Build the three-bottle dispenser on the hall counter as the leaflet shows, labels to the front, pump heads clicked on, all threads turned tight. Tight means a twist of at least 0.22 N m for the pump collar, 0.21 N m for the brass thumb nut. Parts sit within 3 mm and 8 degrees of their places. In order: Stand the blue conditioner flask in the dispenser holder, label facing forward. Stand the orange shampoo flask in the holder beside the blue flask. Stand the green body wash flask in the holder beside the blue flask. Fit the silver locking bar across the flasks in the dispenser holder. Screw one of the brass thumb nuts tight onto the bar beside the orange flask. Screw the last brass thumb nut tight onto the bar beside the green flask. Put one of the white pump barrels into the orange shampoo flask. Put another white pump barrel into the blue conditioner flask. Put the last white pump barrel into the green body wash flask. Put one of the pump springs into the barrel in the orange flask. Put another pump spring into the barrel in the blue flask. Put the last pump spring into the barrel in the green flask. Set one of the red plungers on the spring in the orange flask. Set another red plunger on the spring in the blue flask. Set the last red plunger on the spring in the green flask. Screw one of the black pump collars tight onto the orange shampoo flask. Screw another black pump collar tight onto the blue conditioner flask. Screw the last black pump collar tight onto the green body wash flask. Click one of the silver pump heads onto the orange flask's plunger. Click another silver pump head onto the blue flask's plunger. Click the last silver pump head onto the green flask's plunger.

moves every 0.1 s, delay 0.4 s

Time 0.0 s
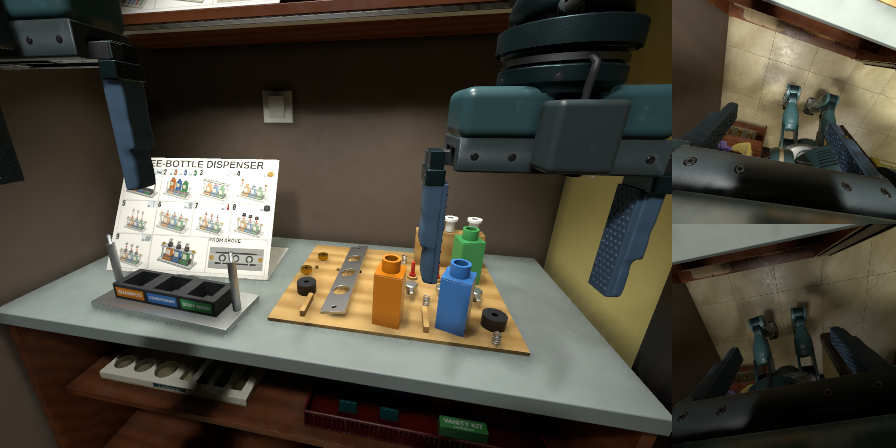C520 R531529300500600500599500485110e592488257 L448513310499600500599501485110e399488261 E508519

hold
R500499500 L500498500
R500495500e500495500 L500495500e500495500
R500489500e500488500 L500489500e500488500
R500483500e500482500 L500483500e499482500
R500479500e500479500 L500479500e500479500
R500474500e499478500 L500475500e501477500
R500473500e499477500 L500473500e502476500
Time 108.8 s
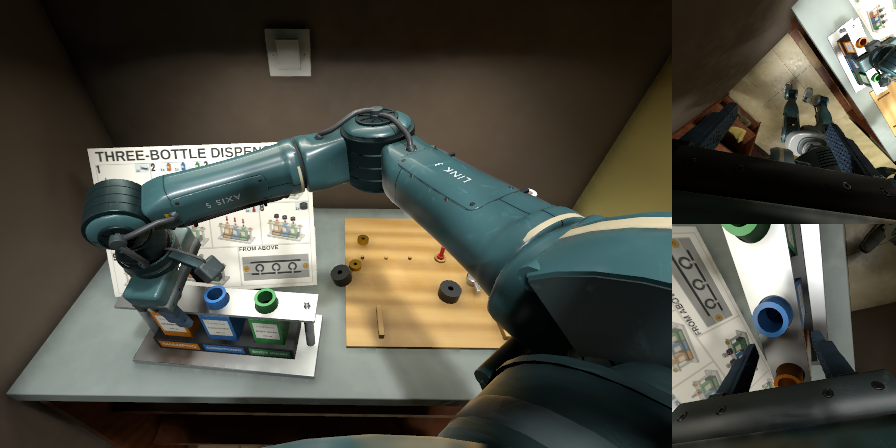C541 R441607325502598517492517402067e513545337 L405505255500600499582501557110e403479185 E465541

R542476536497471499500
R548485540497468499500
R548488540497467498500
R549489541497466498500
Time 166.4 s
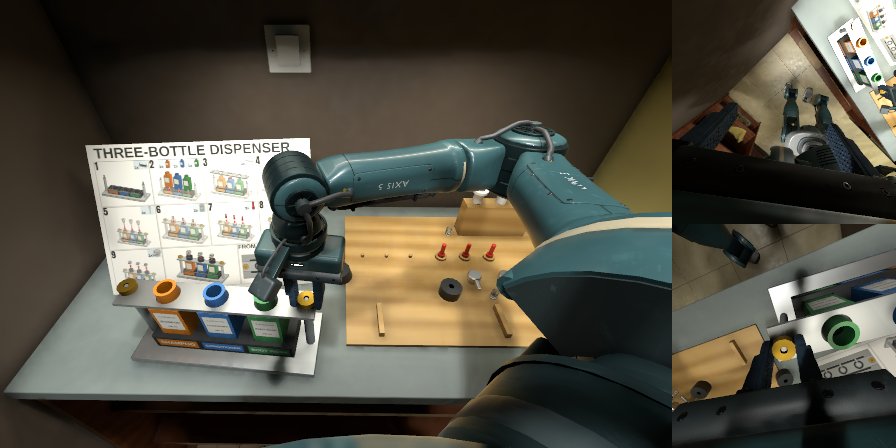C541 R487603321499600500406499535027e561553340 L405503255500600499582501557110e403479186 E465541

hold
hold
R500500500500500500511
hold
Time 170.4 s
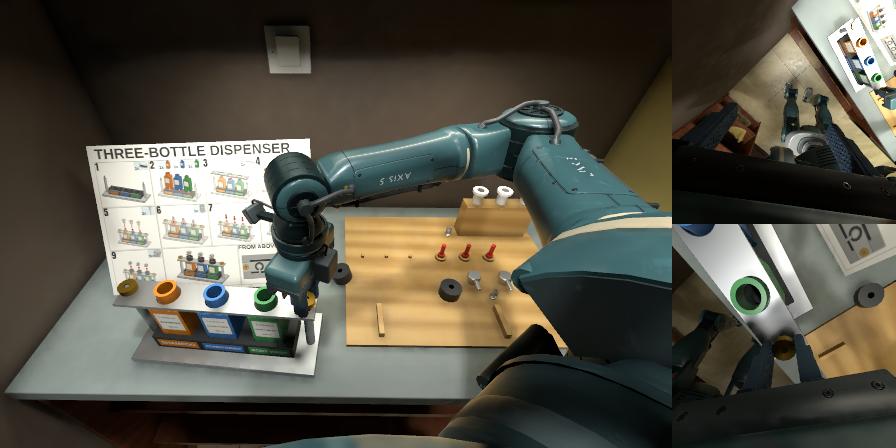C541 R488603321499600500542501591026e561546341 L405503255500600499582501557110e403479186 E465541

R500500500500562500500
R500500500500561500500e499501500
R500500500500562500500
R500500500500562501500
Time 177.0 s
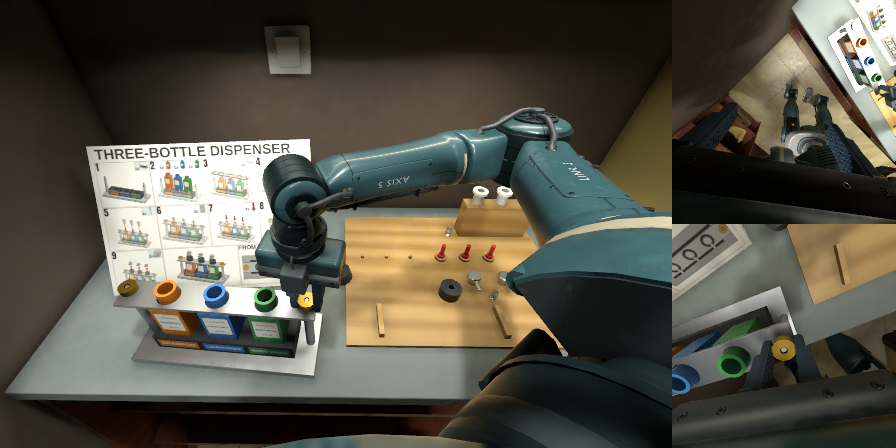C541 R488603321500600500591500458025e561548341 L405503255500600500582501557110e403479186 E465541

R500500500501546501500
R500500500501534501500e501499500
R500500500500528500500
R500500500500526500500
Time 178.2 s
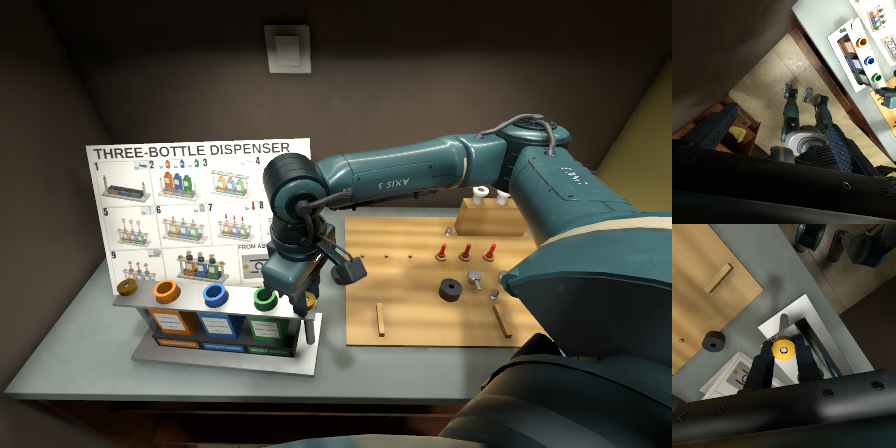C541 R487603321499600500449500414025e561551341 L405503255500600499582501557110e403479186 E465541

hold
hold
hold
R500500500500506500500
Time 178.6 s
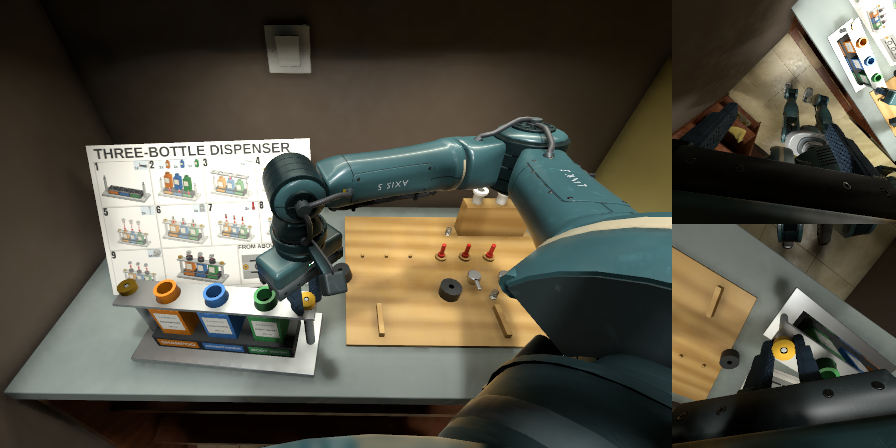C541 R487603321500600500430499428026e561551341 L405503255500600499582501557110e403479186 E465541

R500500500500512500500
R500500500500517500500
R500500500500517500500
R500500500500512500500
hold
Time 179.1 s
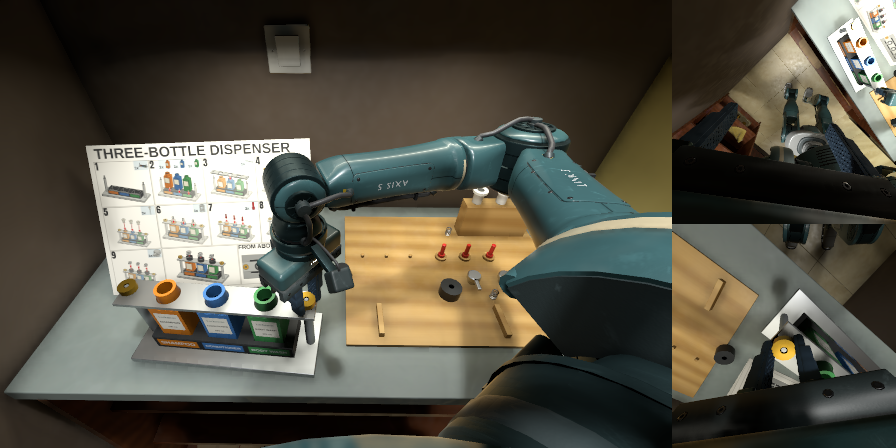C541 R487603321499600500433499426025e561551341 L405503255500600499582501557110e403479186 E465541

hold
hold
hold
R500500500500502500513
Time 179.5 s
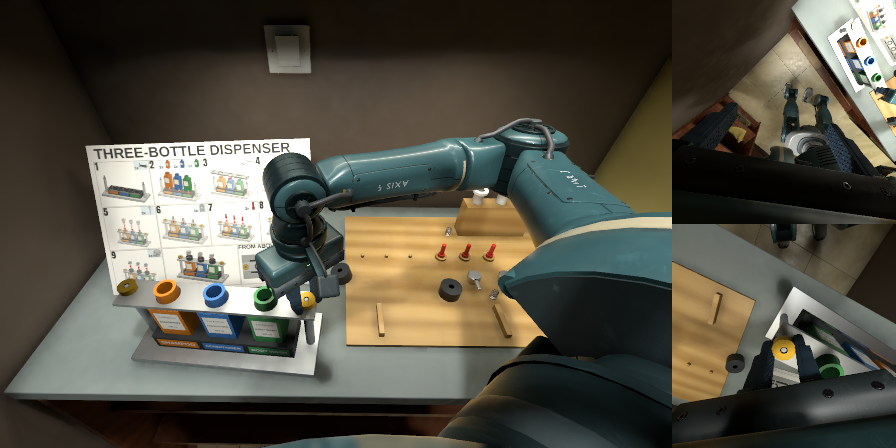C541 R487603321499600500420499439026e561552341 L405503255500600499582501557110e403479186 E465541

hold
hold
hold
hold
hold
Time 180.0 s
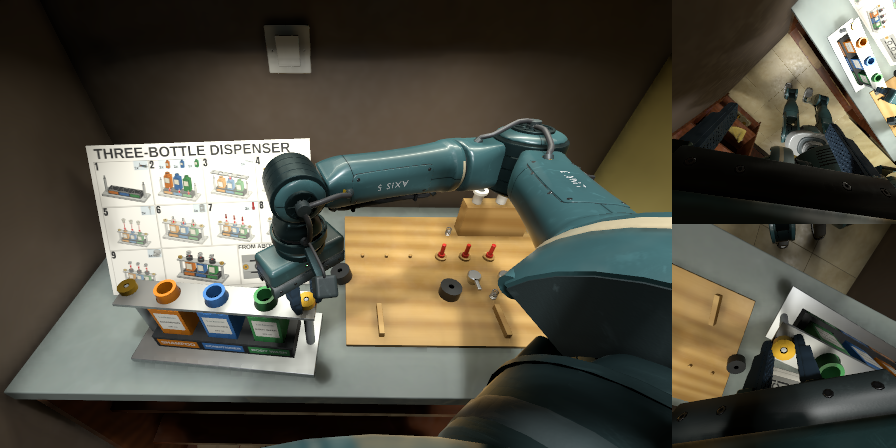C541 R487603321499600500420499441030e561552341 L405503255500600499582501557110e403479186 E465541

R500486500
R504473503500499500500
R518472515500497500500
R535479528500494500506
R547489536500493500500
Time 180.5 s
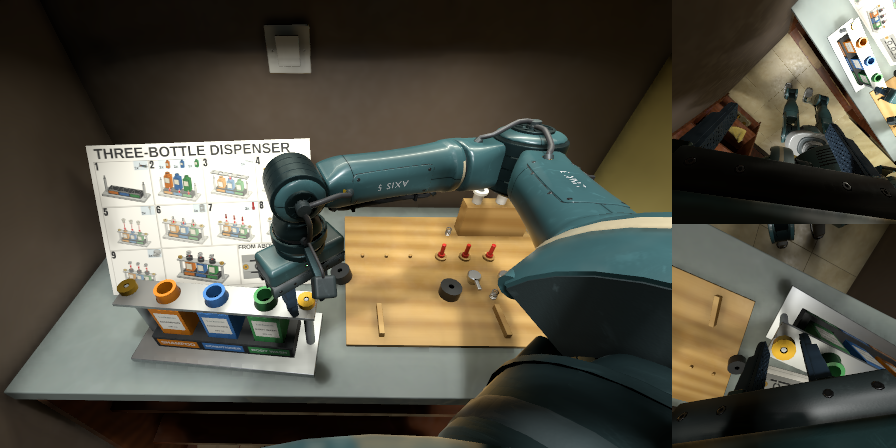C541 R487603321500600500419499442039e561551341 L405503255500600499582501557110e403479186 E465541

R550496539500492500500
R551500540500492499500
R551500540500491499500
R552500541500491499500
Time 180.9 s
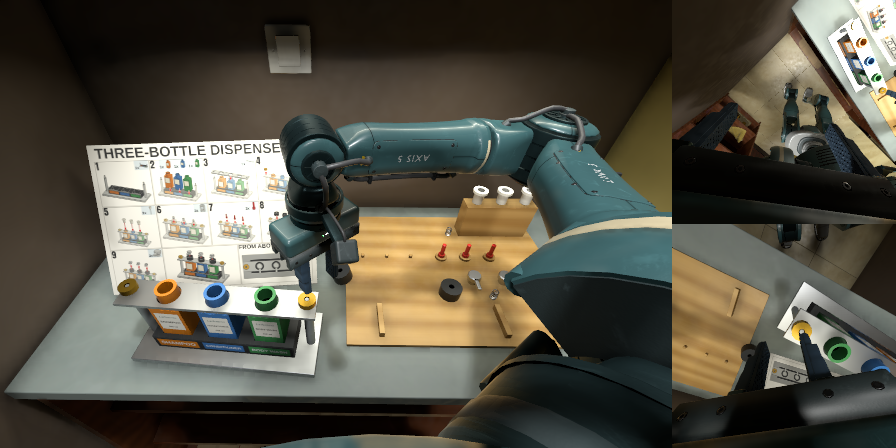C541 R497593329499600500422499437039e575546336 L405503255500600499582501557110e403479186 E465541

R552500541500492500500
R551500540500492500500
R551500540500491499500
R551500540500491499500
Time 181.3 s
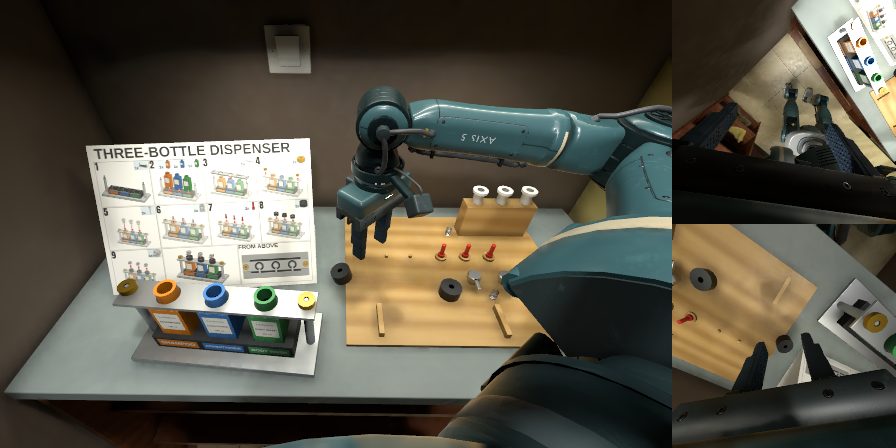C541 R515592343499600500429499429045e590544328 L405503255500600500582501557110e403479186 E465541

R551500541501491500500
R551501540501491500500
R550501539500492500500
R550500539500492499500
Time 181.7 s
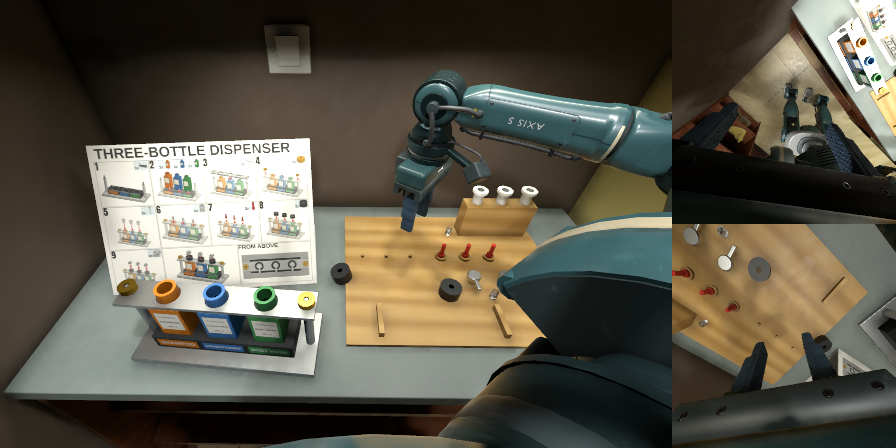C541 R537592360499600499438499422045e600541319 L405503255500600500582501557110e403479186 E465541

R548500538500492499500
R542500534500492499500
R535501529500494500500
R524503521501495500500
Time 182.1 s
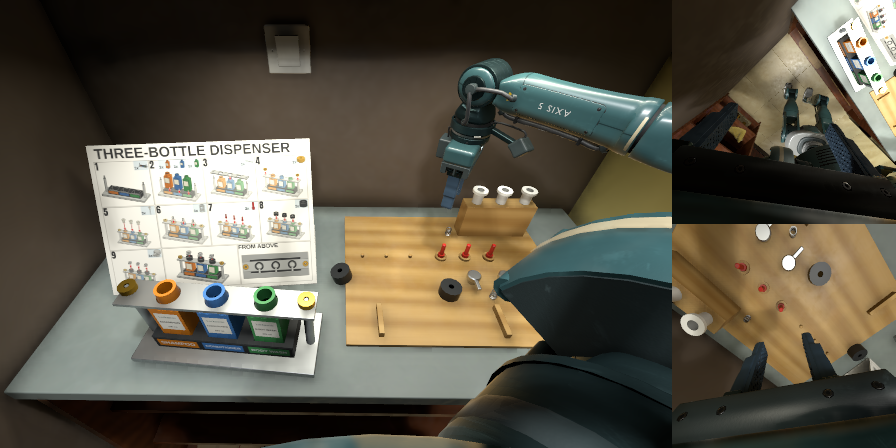C541 R558593377499600500448499415045e603540316 L405503255500600500582501557110e403479186 E465541

R516505514
R508504507
R502502503500499499500
hold
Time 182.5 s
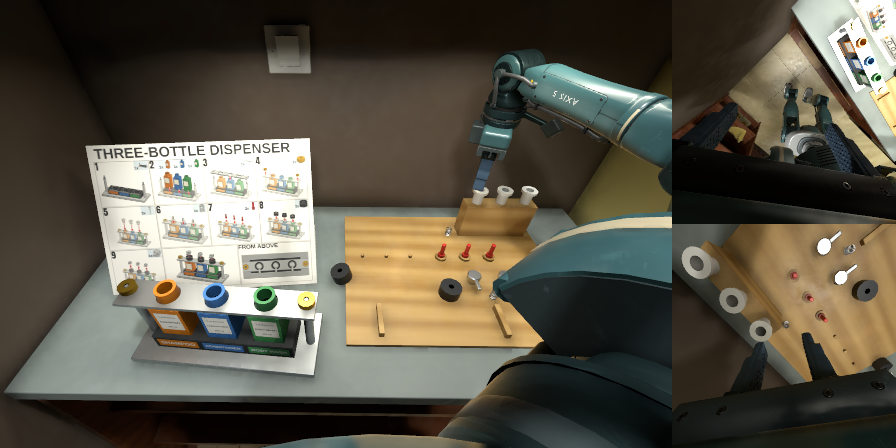C541 R576593391499600499456499410045e600541319 L405503255500600500582501557110e403479186 E465541

R499500500
hold
hold
R500510502
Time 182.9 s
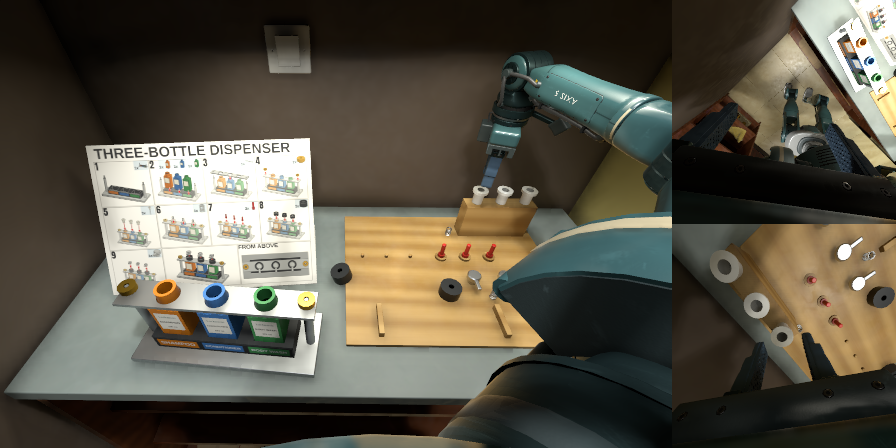C541 R580594395499600500459500409045e598542321 L405503255500600500582501557110e403479186 E465541

R500520503
R499523503
R499518501
R500510500
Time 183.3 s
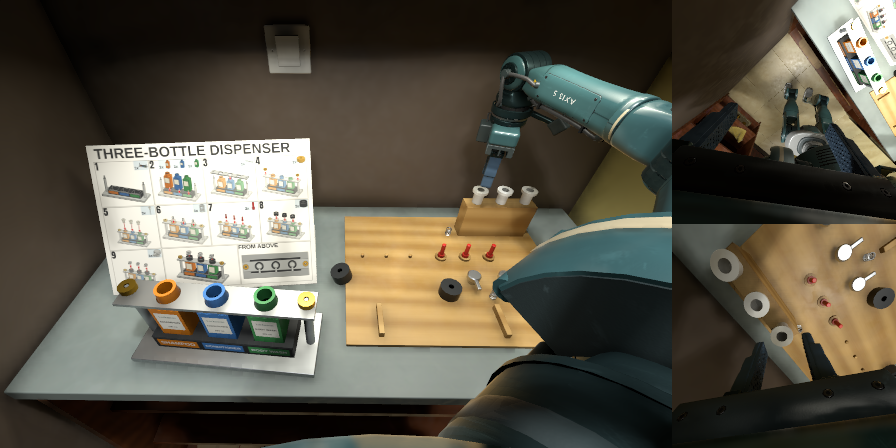C541 R580594395500600500459500409045e598542321 L405503255500600499582501557110e403479186 E465541

hold
hold
R500500500500500501481
hold
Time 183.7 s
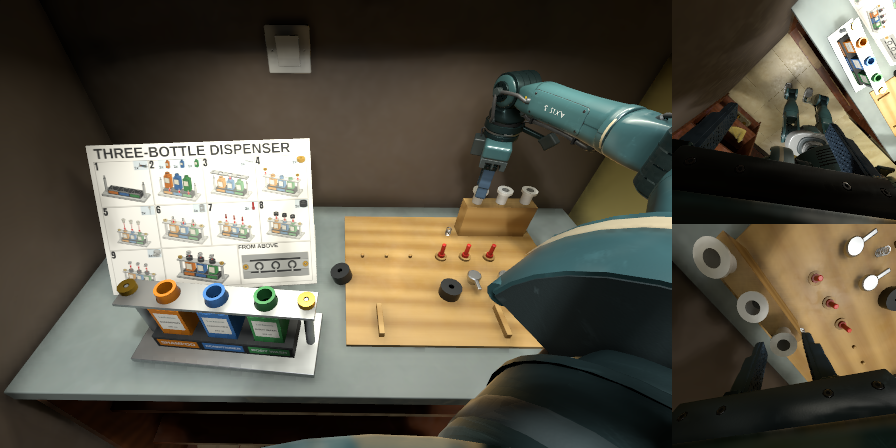C541 R580603395500600500459500409045e597544322 L405503255500600499582501557110e403479186 E465541

hold
hold
hold
hold
R500500500500500500495
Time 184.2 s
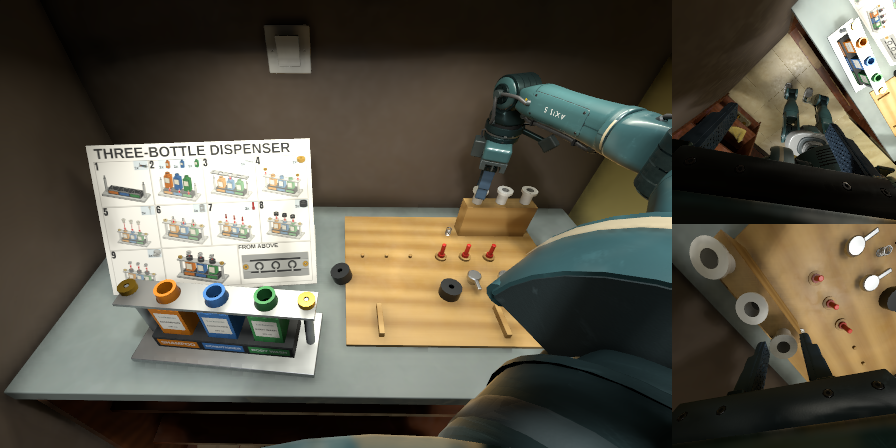C541 R580603396499600500459499409031e597544322 L405503255500600499582501557110e403479186 E465541

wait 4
R500486500
R500470500
R500451500
R499441500
R499439500
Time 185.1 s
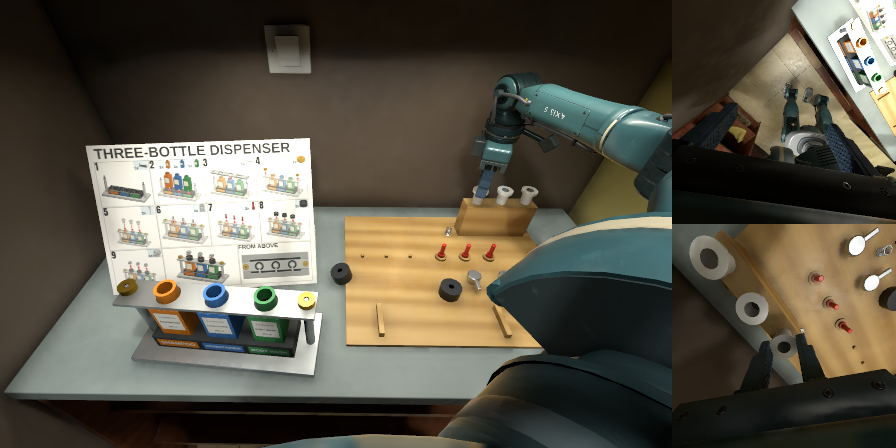C541 R580601396499600500459499409030e597543322 L405503255500600499582501557110e403479186 E465541

R499446500
R495460498500501499500
R488476495
R473489488500500500500
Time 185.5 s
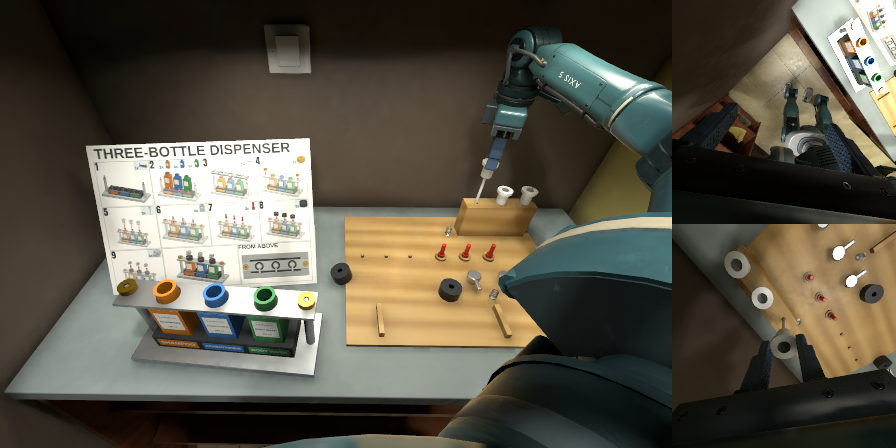C541 R580582396499600500459500409030e597541322 L405503255500600499582501557110e403479186 E465541

R459497482
R448501476
R442501474
R439501472
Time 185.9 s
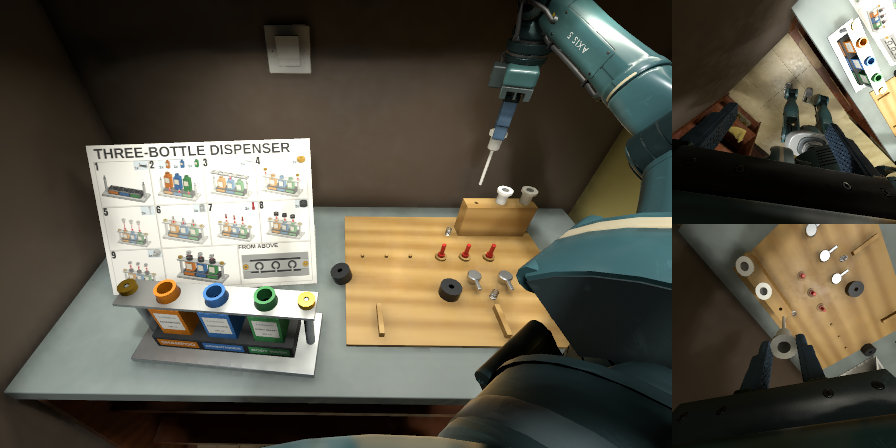C541 R575567393499600501459500409030e594539325 L405503255500600499582501557110e403479186 E465541

R438500471e489501510
R439500472e485500513
R438501472500500501500e480500515
R438501472
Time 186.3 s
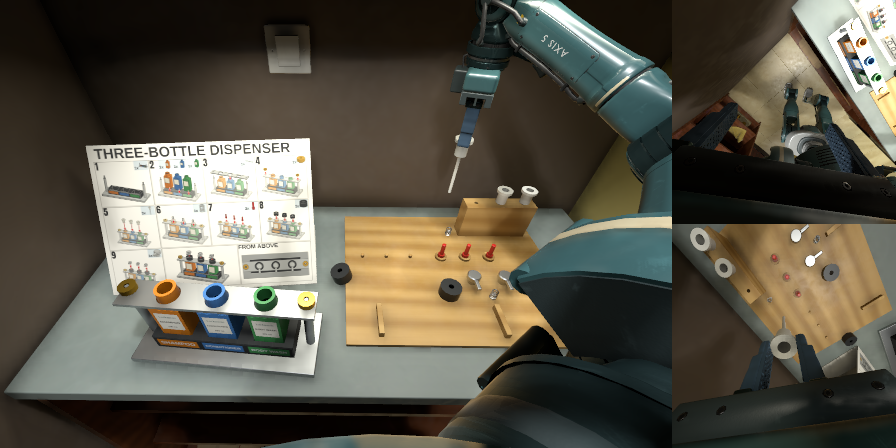C541 R555567384499600500459500409030e594540324 L405503255500600499582501557110e403479186 E465541

R438501472e472498519
R439500472e469491518 Le501500500
R440500473e466484516
R439500472e462486516
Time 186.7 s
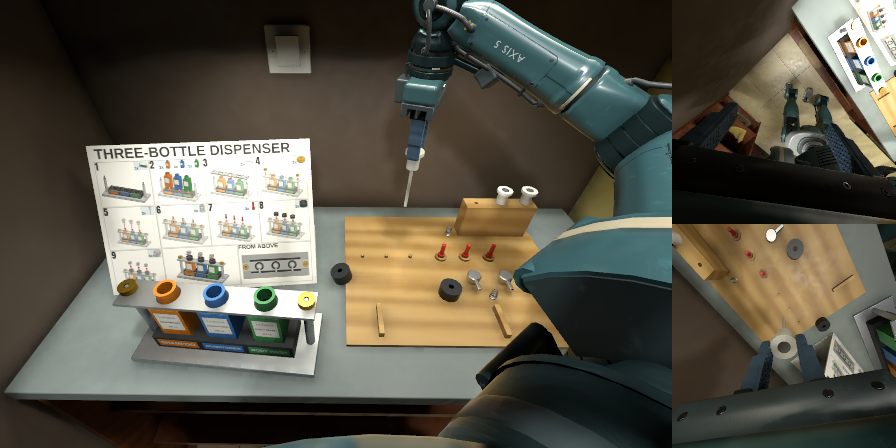C541 R530567372499600500459500409030e588540329 L405503255500600499582501557110e403479186 E465541

R439500472e459485514
R439500472e455484512
R440499473
R440498473
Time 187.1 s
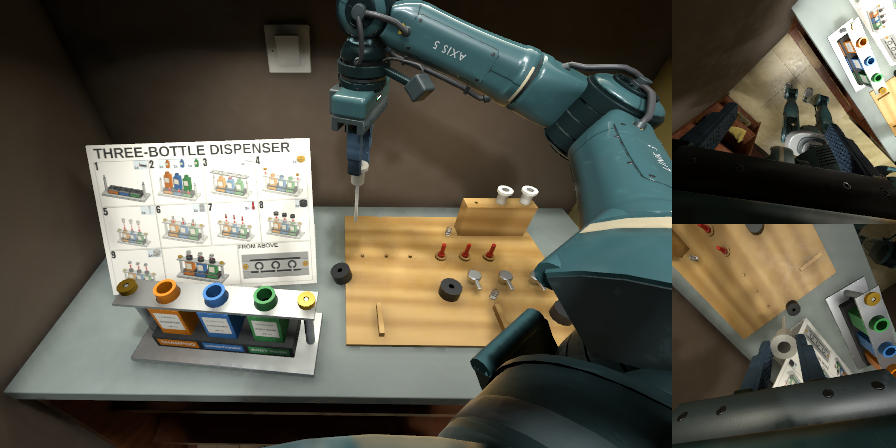C541 R502567359500600500459500409030e571535338 L405503255500600499582501557110e404478186 E465541

R440498472
R439496472
R439495473501500501500
R440495473
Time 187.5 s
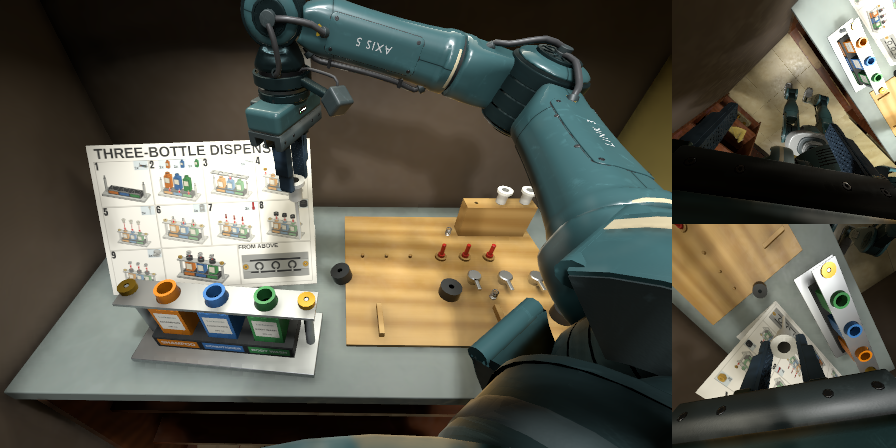C541 R477567347500600500459500409030e550530343 L405503255499600499582501557110e404479186 E465541

R443496473
R449498476
R457500481
R470504487
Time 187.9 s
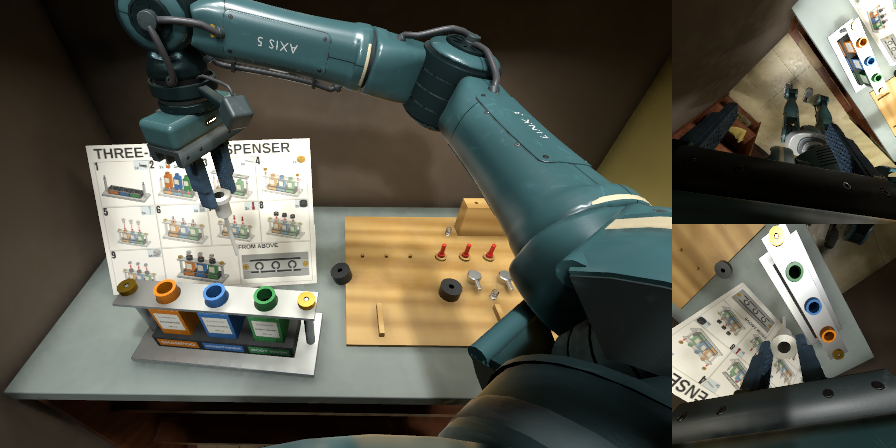C541 R452565336500600500459500409030e525528341 L405503255499600499582501557110e404478186 E465541

R482508492
R492507496
hold
hold
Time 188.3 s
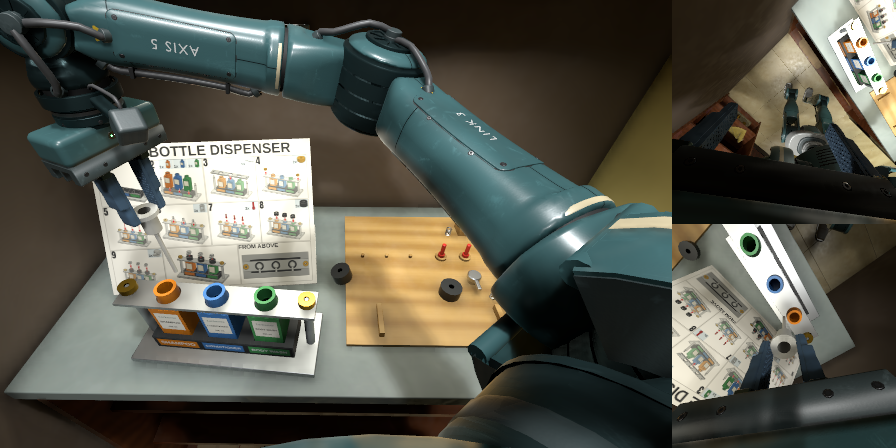C541 R435565328500600500459500409030e510526335 L405503255500600499582501557110e404479186 E465541

hold
hold
R500516499
R500532497
R500544497
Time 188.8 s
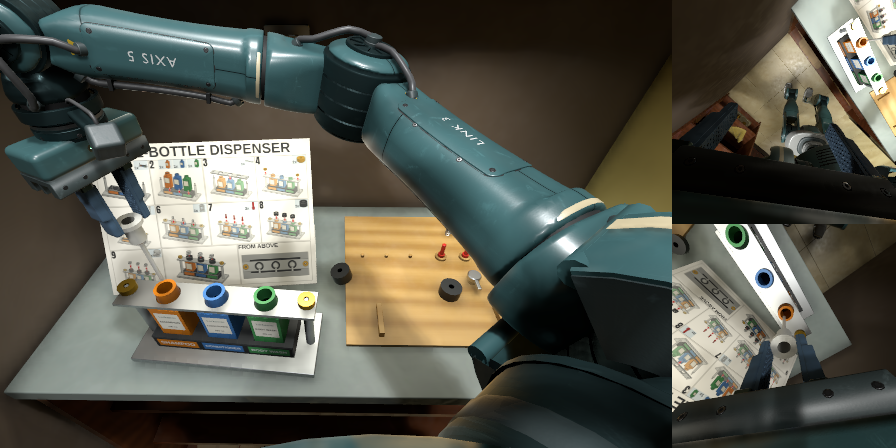C541 R432567326499600500459500409030e506527333 L405503255500600499582501557110e404479186 E465541

R500546499499500501500
R501539500
R501528500
R500514500
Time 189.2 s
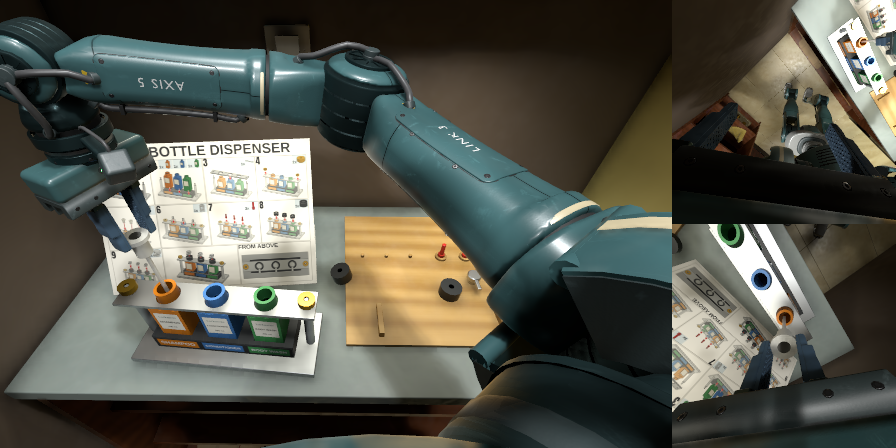C541 R432575325499600500459500409030e506530333 L405503255500600499582501557110e404479186 E465541

hold
hold
hold
hold
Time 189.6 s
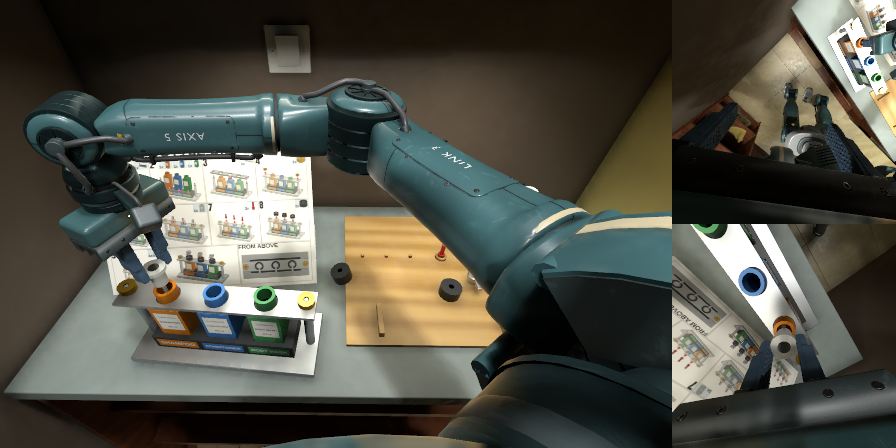C541 R432589325498600499459499409030e507538335 L405503255500600499582501557110e404479186 E465541

R500501500
R500503500
R500505500
R499505500
R499504500
R500504500
R500504500
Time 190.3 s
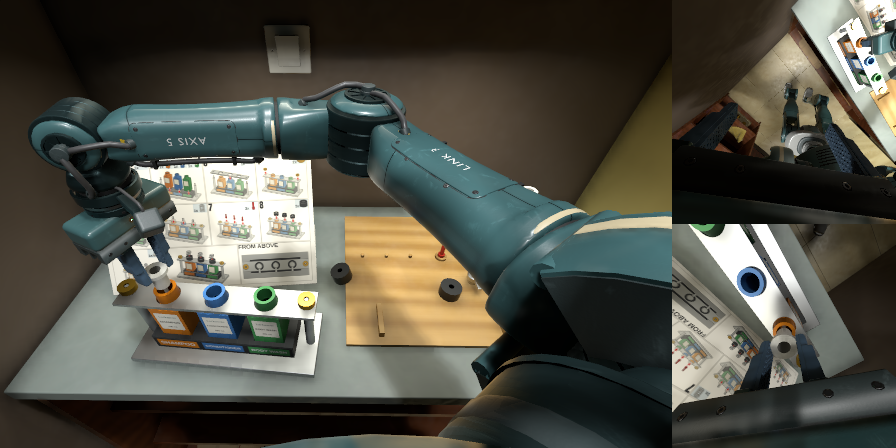C541 R432590325498600499459499409030e508539335 L405503255500600499582501557110e404479186 E465541

R500505500
R500505500
R500506499
R500506499
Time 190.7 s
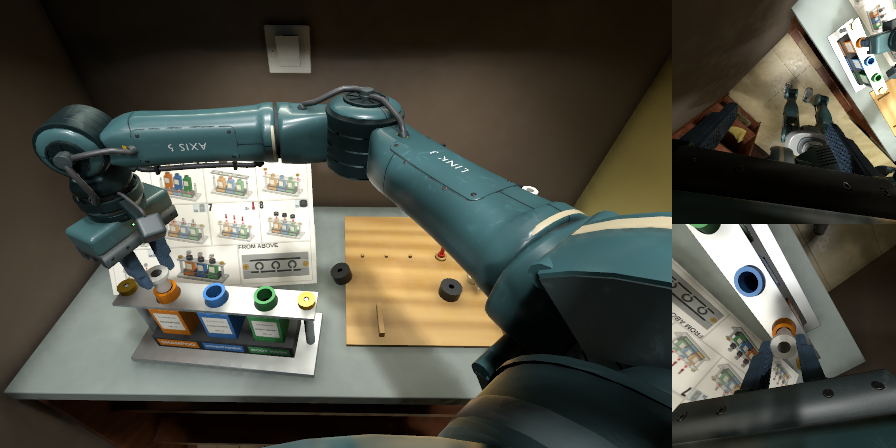C541 R431593325498600499459499409030e507541335 L405503255500600499582501557110e404479186 E465541

R500506500
R500506500
R500506500
R501506500
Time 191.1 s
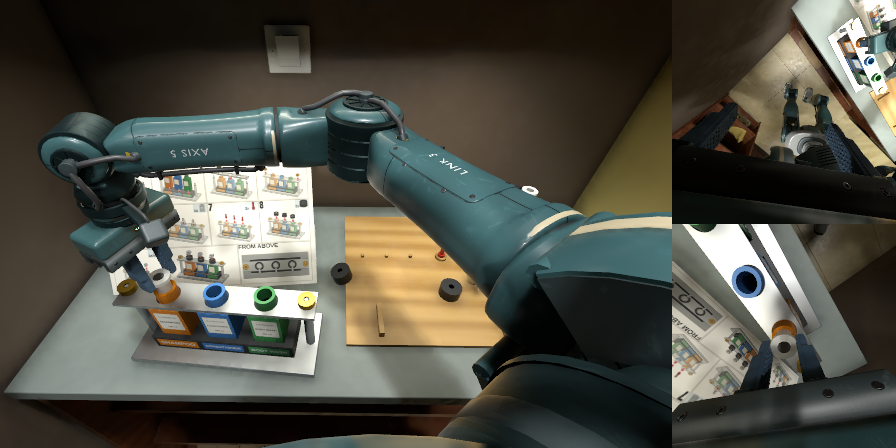C541 R431595325498600499459499409030e507542335 L405503255500600499582501557110e404479186 E465541

R500506500
R500506500
R500506500
R500506500
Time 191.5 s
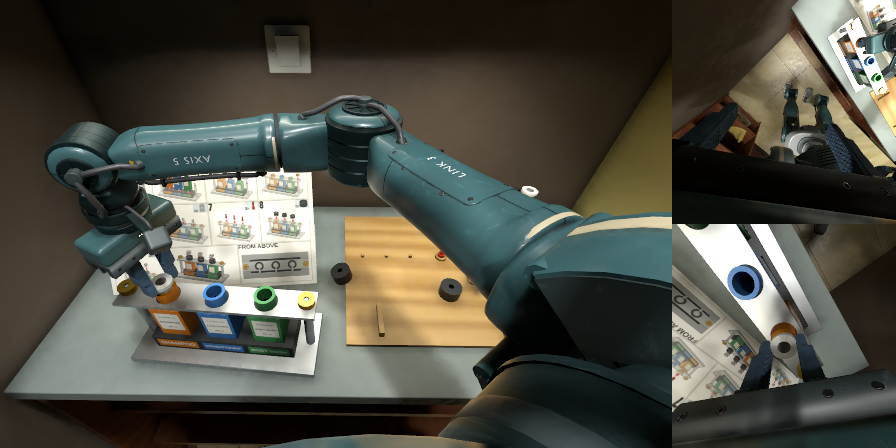C541 R431597325498600499459499409030e508543335 L405503255500600499582501557110e404479186 E465541

R500500500
hold
hold
hold
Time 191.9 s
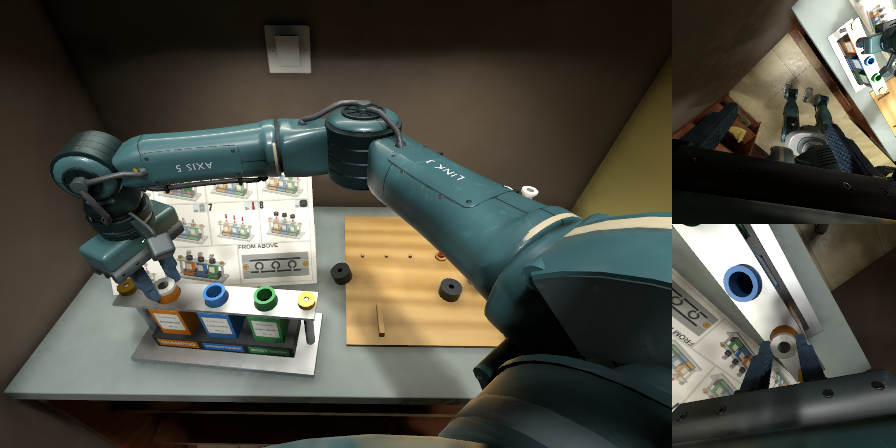C541 R431599325498600500459499409030e507544335 L405503255500600500582501557110e404479186 E465541

hold
hold
R500500500500500500514
hold
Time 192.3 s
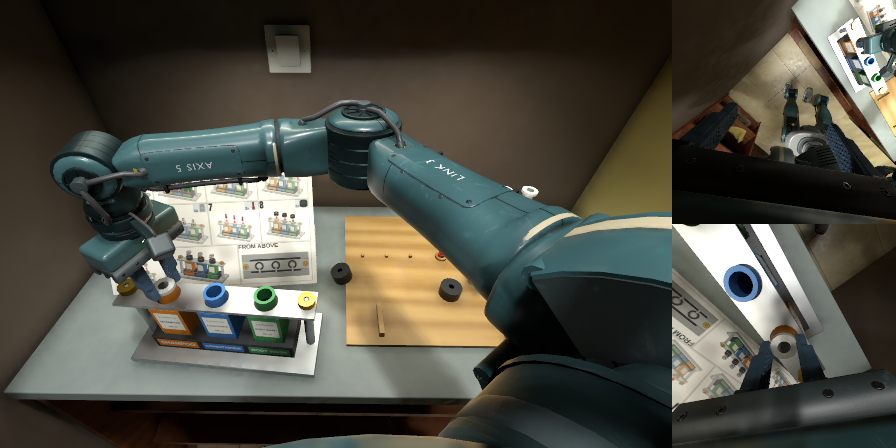C541 R431599325498600499459499409030e507544335 L405503255500600499582501557110e404479186 E465541

hold
hold
hold
hold
R504486502
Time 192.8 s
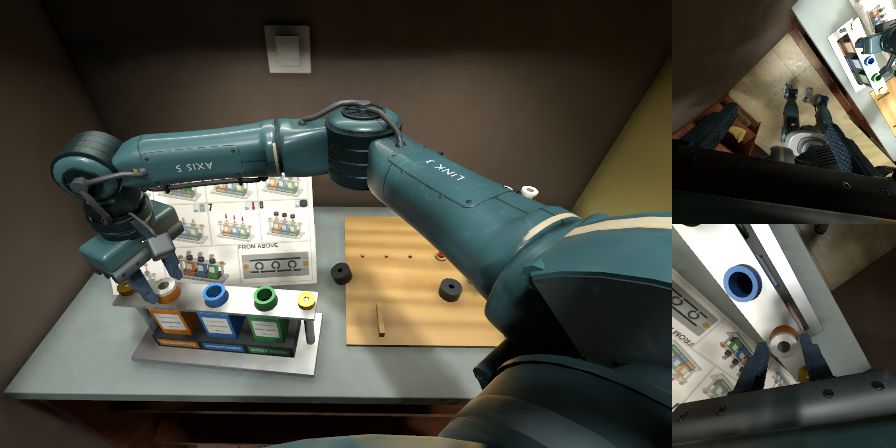C541 R431599325498600499459499409044e508544335 L405503255500600499582501557110e404479186 E465541

R512474505
R532475514
R551488522
R563496528500500499500
R566500528
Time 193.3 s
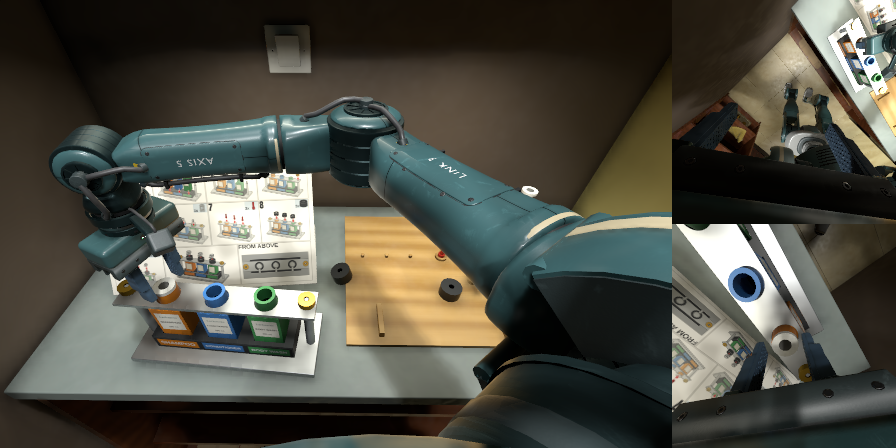C541 R433596326498600499459499409044e508543335 L405503255500600499582501557110e404479186 E465541

R566501527
R566501527
R565501528
R565502528
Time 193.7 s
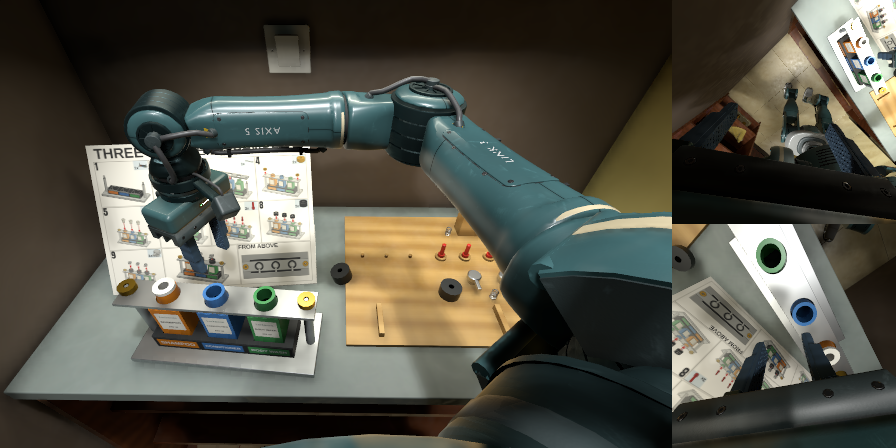C541 R457591336498600500459499409044e533540343 L405503255500600499582501557110e404479186 E465541

R565501527
R565501527
R565501528
R565501528
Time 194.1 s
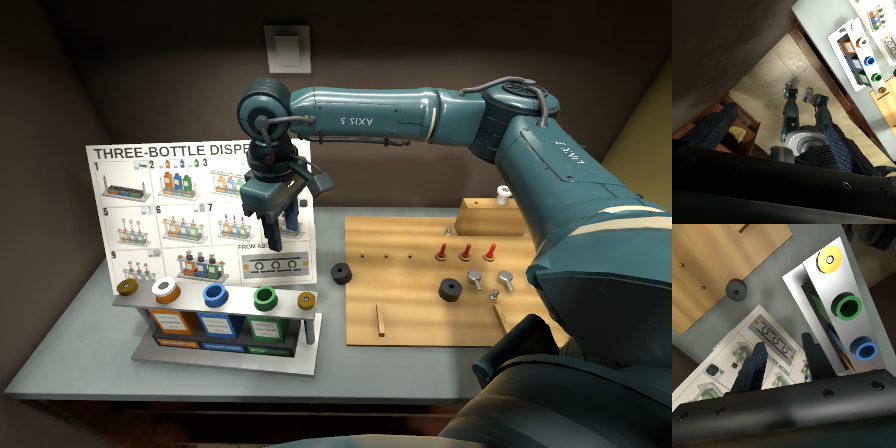C541 R484591348498600500459499409044e560541342 L405503255500600499582501557110e404479186 E465541

R565501528
R564501527500500499500
R565501527
R564501527
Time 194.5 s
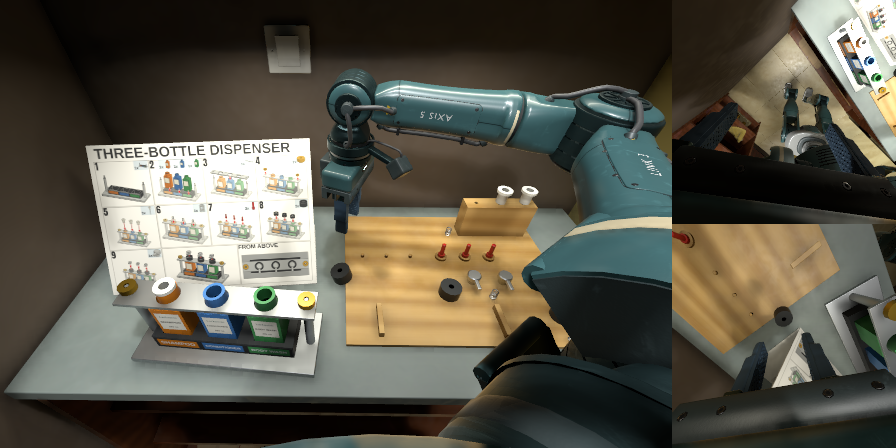C541 R507592358498600500459499409044e577541336 L405503255500600500582501557110e404479186 E465541

R565501528499500499500
R565501528
R564500528
R564501527
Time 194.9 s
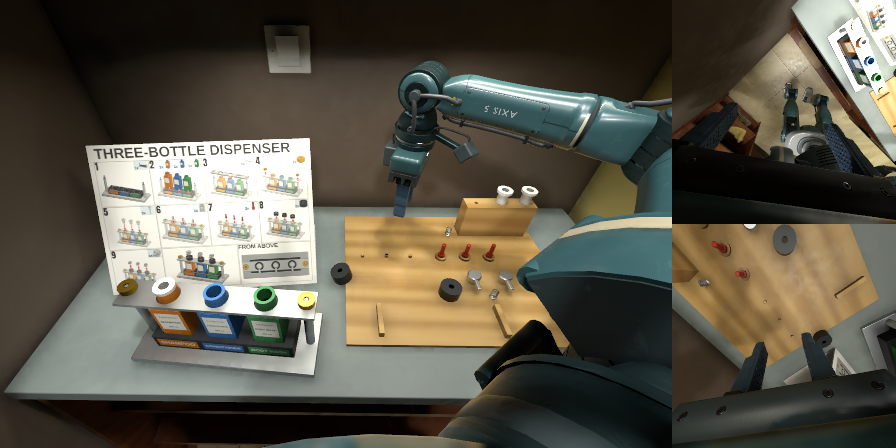C541 R534592369499600500459500409044e594541325 L405503255500600500582501557110e404479186 E465541

R563501527
R562501526
R556501524
R547502521
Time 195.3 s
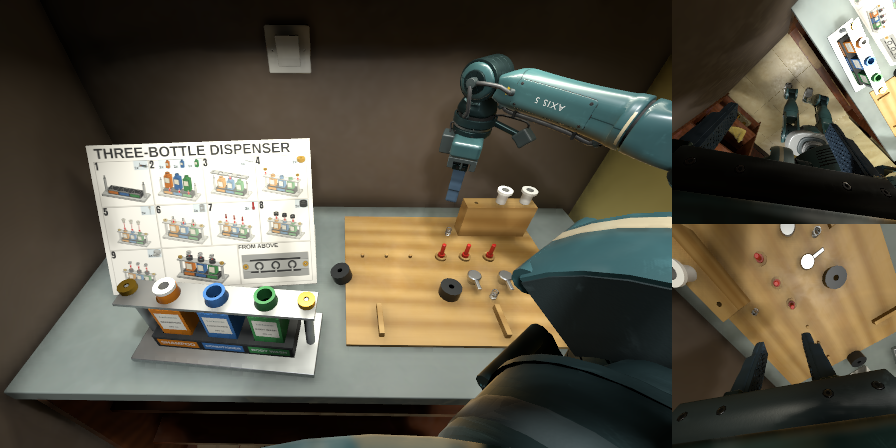C541 R564592383499600499459499409044e602540317 L405503255500600500582501557110e404479186 E465541

R533503516
R522504511
R510504505
R503502502
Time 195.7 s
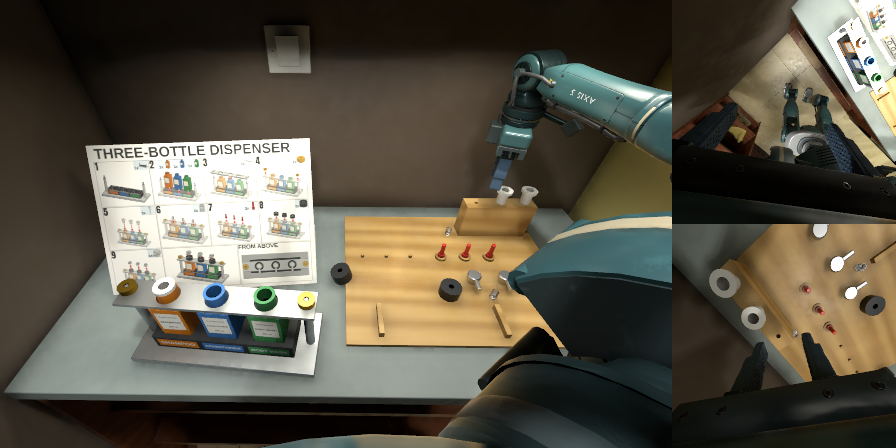C541 R585593392498600499459499409044e602540317 L405503255500600500582501557110e404479186 E465541

hold
hold
hold
hold
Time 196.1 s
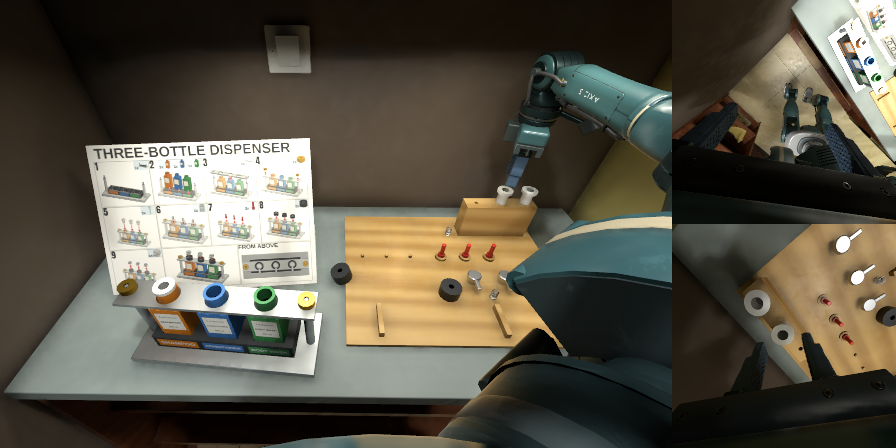C541 R594594395499600500459499409044e599541320 L405503255500600500582501557110e404479186 E465541

hold
R499499500
hold
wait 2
R501510501
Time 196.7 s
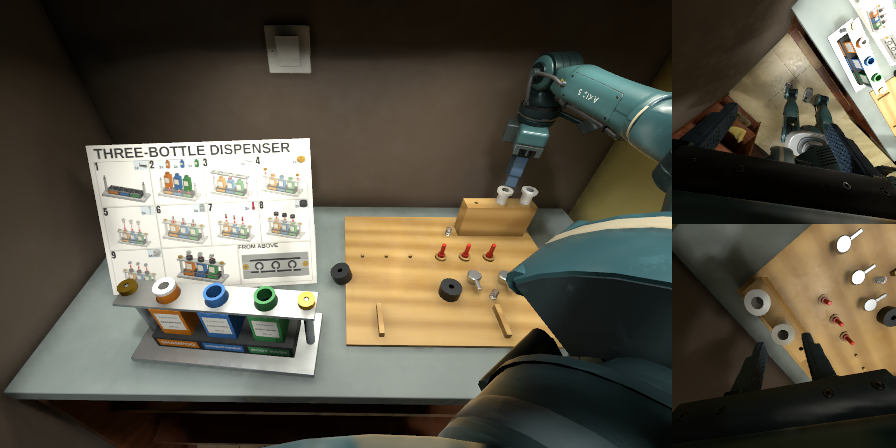C541 R594594395499600500459500409044e599541320 L405503255500600499582501557110e404479186 E465541

R501520501
R501523500
R501518500
R500510500
hold
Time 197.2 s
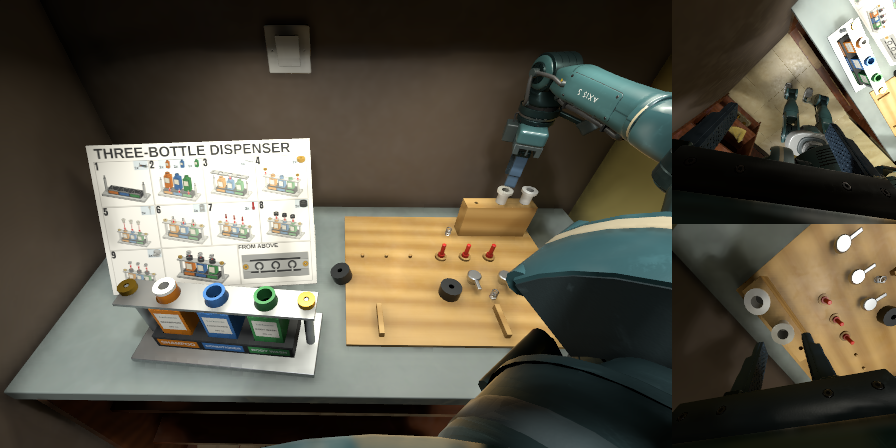C541 R594597396499600500459500409044e599541320 L405503255500600499582501557110e404479186 E465541

hold
R501500500500500500481
hold
hold
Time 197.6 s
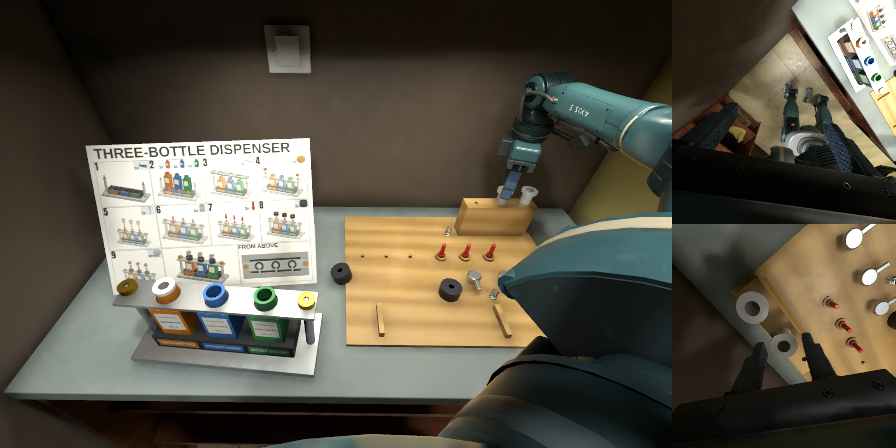C541 R594603396499600500459500409044e598542320 L405503255500600499582501557110e404479186 E465541

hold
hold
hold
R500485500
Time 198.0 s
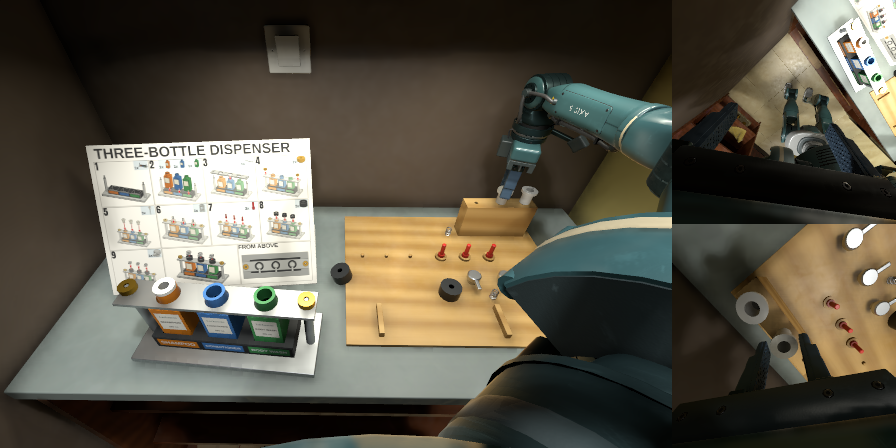C541 R594603396499600500459500409031e598542320 L405503255500600499582501557110e404479186 E465541

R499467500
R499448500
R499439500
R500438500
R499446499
